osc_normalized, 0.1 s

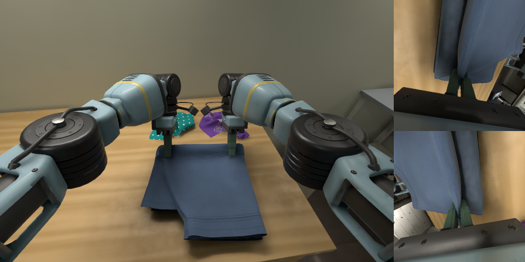R 585 -112 843, -50 -2 -87, 87 2 -50, 7. L 580 91 844, -49 0 -87, -87 -3 49, 7. Base. Head 0 43. Camera 207 0 1286, 73 0 -68, 0 -100 0

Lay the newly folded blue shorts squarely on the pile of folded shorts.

[0.007, 0.000, -0.008, 0.001, -0.014, 0.001, 0.92, 0.008, -0.001, -0.006, -0.006, -0.015, -0.005, 0.93, 0.000, 0.000, 0.000, 0.000, 0.000]
